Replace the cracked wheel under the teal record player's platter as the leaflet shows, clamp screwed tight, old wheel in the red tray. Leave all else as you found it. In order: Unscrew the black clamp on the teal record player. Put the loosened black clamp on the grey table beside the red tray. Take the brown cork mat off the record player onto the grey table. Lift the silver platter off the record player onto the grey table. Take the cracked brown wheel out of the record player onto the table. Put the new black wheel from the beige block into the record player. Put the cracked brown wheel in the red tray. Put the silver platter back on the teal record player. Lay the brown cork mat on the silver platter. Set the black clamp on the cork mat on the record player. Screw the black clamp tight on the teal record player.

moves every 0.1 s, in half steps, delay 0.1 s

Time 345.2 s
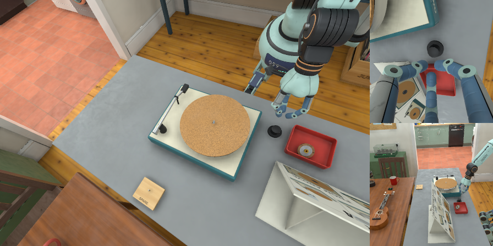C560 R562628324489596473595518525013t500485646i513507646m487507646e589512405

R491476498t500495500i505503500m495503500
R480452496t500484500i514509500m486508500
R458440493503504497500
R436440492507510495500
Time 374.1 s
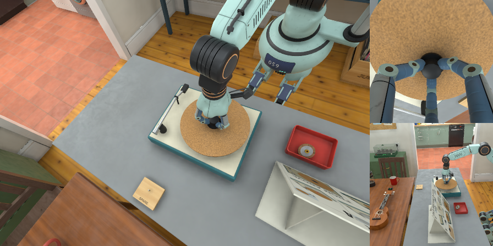C560 R506624319500600501449501414024t500480646i518510646m483510646e561536383

R501496498498608499500
R501496498500606500500
R501496498500606500500
R498496499499608502500
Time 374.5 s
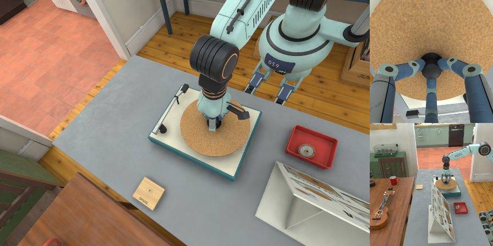C560 R506624320500600500403500476024t500480646i518510646m483510646e561536383

R498496499499606502500
R498496499500608500500
R498496499498606499500
R498496499499608502500
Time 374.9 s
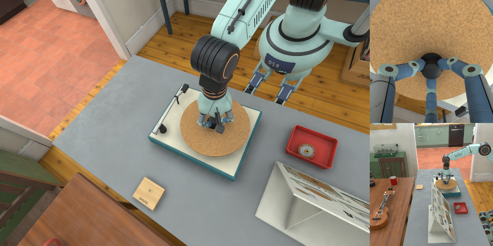C560 R506624319500600501415500553024t500480646i518510646m483510646e561536383

R498496499499608502500
R498496499499606502500
R498496499500608500500
R498496499500606500500
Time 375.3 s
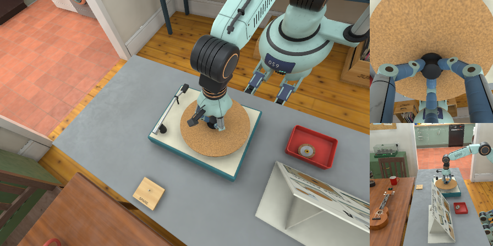C560 R506624319500600500480500598024t500480645i518510646m483510646e561536383

R497496500500600500500
R499496502499562502500
hold
hold
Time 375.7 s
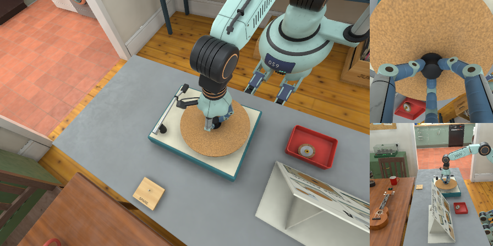C560 R506624319500600500544500590024t500480645i518510646m483510646e561536383

R500496500500500500500
hold
Rt500518491i476488486m524485485
Rt500506497i491496496m509495496
Rt500499500i501500500m499500500
Rt500497500i502501500m497501500
R499498502t500495500i504502500m496502500
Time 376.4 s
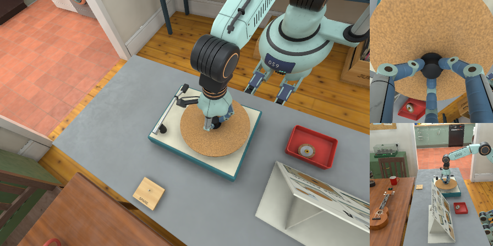C560 R506624319500600500546500589028t500478646i520511646m481511647e561536383

Rt500491500i507504499m491505499
Ri507504500
Rt500496501i504503501m495503500
hold
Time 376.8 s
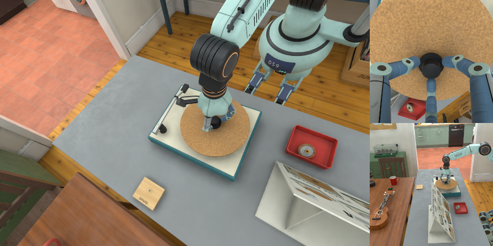C560 R506624319500600500546500589044t500470646i526515646m474515646e561536383

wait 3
R500502500
Rt500499500
R501502498
hold
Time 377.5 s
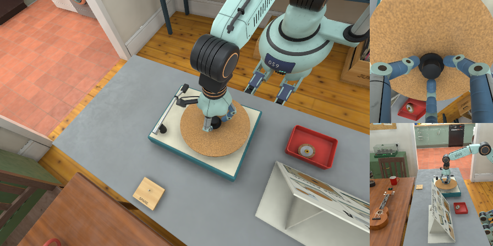C560 R506624319500600500546500589046t500469647i527516647m473516646e561536383

R500500500
R499500502500496500500
R500500500500472500500
R500500500500446500500
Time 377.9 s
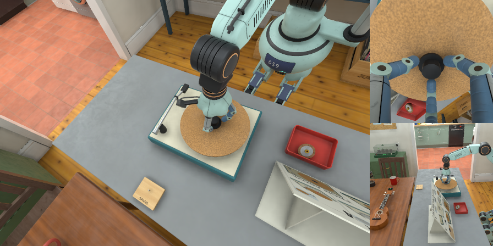C560 R506624319500600500542500591046t500469647i527516647m473516646e561536383

R500500500500420500500
R500500500502402501500
R500500500502396501500
R500500500500396500500
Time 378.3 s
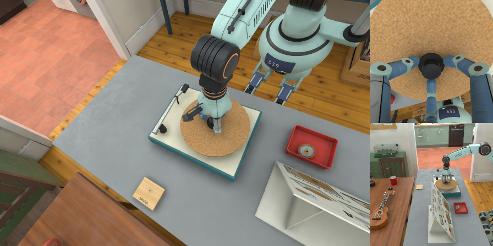C560 R506624319500600500480500598046t500469647i527516647m473516646e561536383

R500500500500396500500
R500500500500396500500
R500500500501394498500
R500500500501394498500
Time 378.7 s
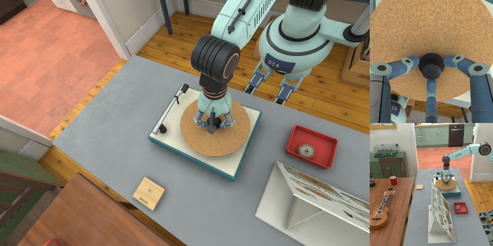C560 R506624319500600500417500555046t500469647i527516647m473516646e561536383

R498500499500396500500
R500500500500394500500
R500500500500392500500
R500500500500394500500
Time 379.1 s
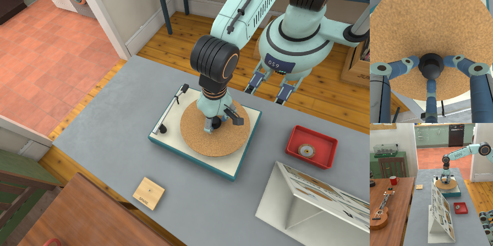C560 R506624319500600500402500480046t500469647i527516647m473516646e561536383

R500500500500394500500
R500500500500394500500
R500500500500396500500
R500500500502394501500
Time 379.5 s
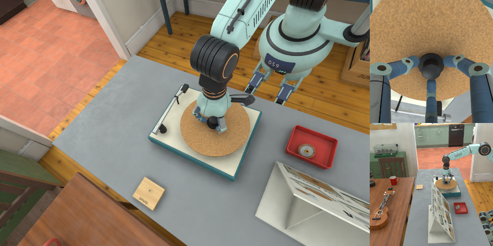C560 R506624319500600500445500416046t500469647i527516647m473516646e561536383

R500500500502394501500
R500500500500394500500
R500500500500396500500
R500500500500394500500
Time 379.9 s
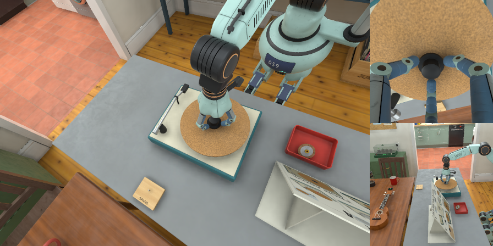C560 R506624319500600500521500402046t500469647i527516647m473516646e561536383

R500500500500392500500
R500500500502394501500
R500500500502396501500
R500500500500396500500
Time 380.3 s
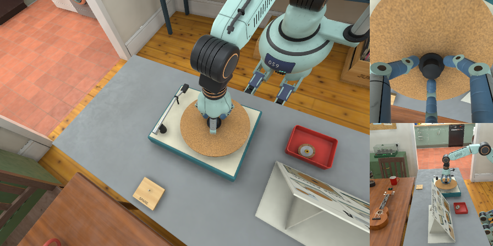C560 R506624319500600500585500447046t500469647i527516647m473516646e561536383

R500500500500394500500
R500500500500396500500
R500500500500394500500
R500500500500400500500
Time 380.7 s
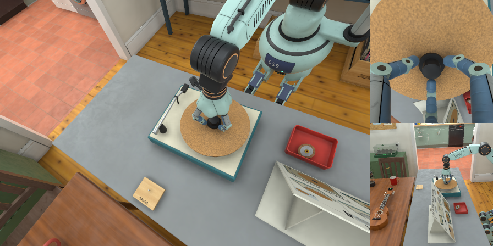C560 R506624319500600500597500522046t500469647i527516647m473516646e561536383

R500500500500438500500
R500500500500480500500
hold
hold
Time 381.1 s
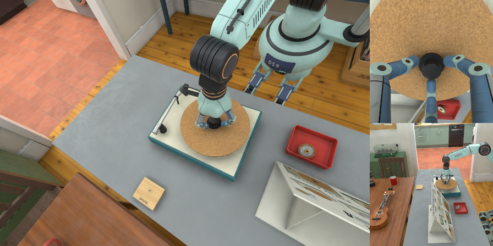C560 R506624319501600500582500557046t500469647i527516647m473516646e561536383

Rt500506500i495497500m504498500
hold
Rt500506500i495497500m504498500
Rt500506500i495497500m504497500
Rt500505500i495497500m504497500
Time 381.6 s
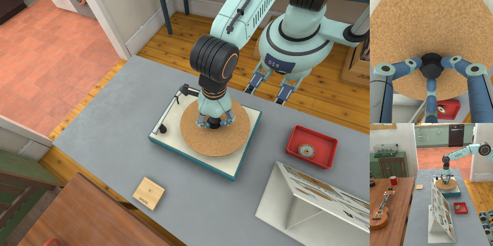C560 R506624319500600500582500557036t500474647i522513647m476514646e561536383

Rt500506500i495497500m504497500
Rt500501500i499499499m504498500
Rm504498500
Rt500507497i492495496m506497497
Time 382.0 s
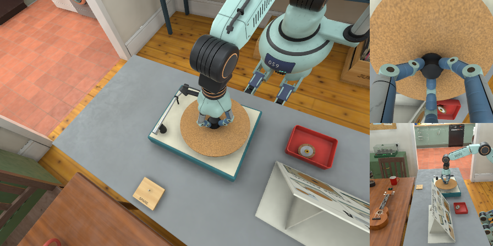C560 R506624319500600500582500557028t500478647i520512647m481511647e561536383

Rt500517493i480488490m517490491
Rt500522489i473485484m522487486
Ri475485485
Rt500520490m522487487
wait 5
R502498501500518500500
R502498501500542500500
R500498500500572500500t500521489i474485484m523486485
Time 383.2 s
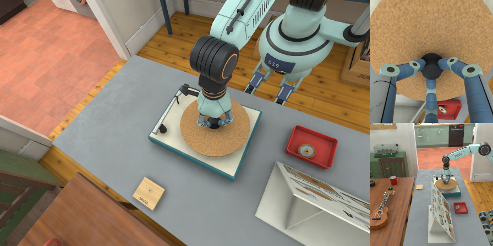C560 R506624319500600500585500553024t500480647i518510646m482510646e561536383

R501498498500594500500t500523487i471483481m526485482
R503498500500606500500t500526486i469481478m529483480
R502498501500608500500t500527485i467481477m529482479
R500498500500608500500
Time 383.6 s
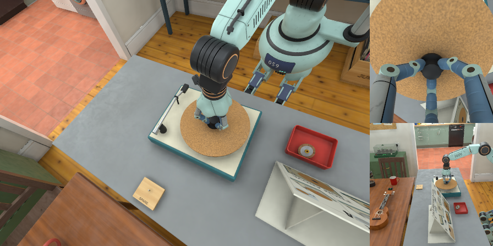C560 R506624319500600500600500492024t500480646i518510646m483510646e561536383

R501498498500608500500
R501498498500608500500
R501498498497606500500
R501498498497608500500
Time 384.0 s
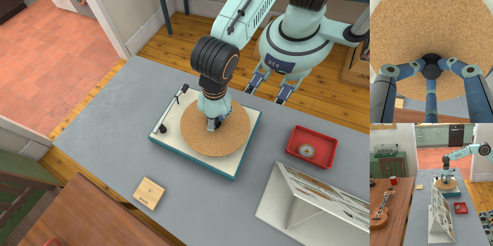C560 R506624319500600501563500422024t500480646i518510646m482510646e561536383

R501498498500606500500
R501498498500606500500
R501498498500606500500
R500498500497608500500
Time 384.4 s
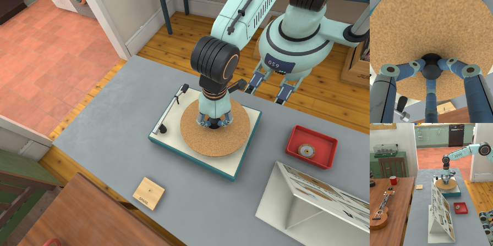C560 R506624319500600501488501401024t500480647i517510646m482510646e561536383

R498498499497606500500
R498498499500608500500
R498498499500608500500
R500498500499608502500
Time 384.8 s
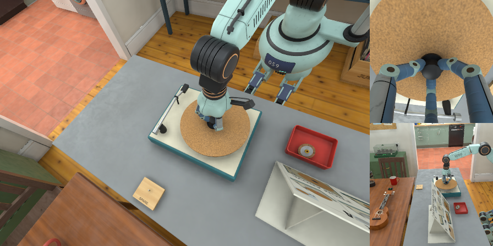C560 R506624319500600500420500440024t500480646i517510646m482510646e561536383

R500498500499606502500
R500498500500606500500
R500498500500606500500
R500498500500606500500
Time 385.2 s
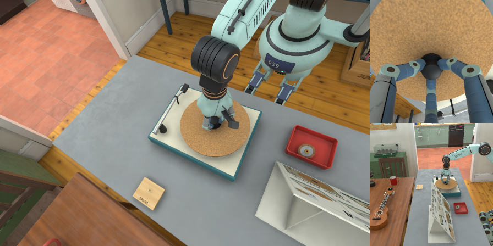C560 R506625319500600500401500516024t500481646i517510646m482510646e561536383

R500498500500608500500
R500498500500606500500
R500498500500606500500i469480477
R500498500500606500500
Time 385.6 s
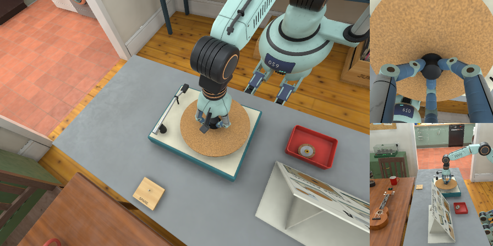C560 R506625319500600500444500583024t500481646i517510646m482510646e561536383

R500498500500606500500
R500498500500606500500
R500498500500600500500
R500498500500564500500
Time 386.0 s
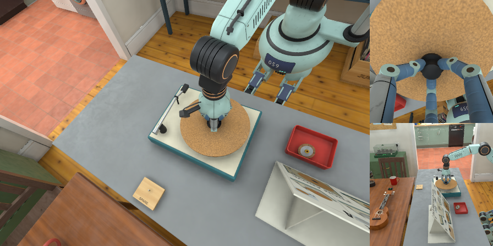C560 R506625319500600500519500598024t500481646i518510646m482510646e561536383

hold
R500498500500504500500t500525486i471482480m527484481
Rt500520490i477486486m521487487
hold
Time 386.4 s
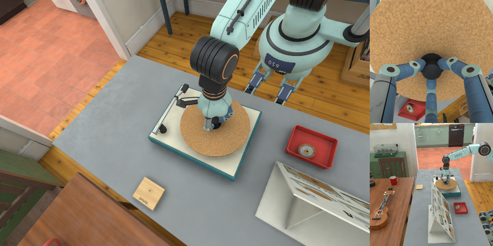C560 R506625319500600500546500589025t500480647i518511647m482511646e561536383

Rt500515493i482489490m516490491
Rt500505498i493496497m506496497
Rt500499500i501500500m499500500
Rt500497500i502501500m498501500
Rt500495500i504502500m496502500
Rt500490499i509505499m491505500
Ri507504499
Rt500495500m496502501
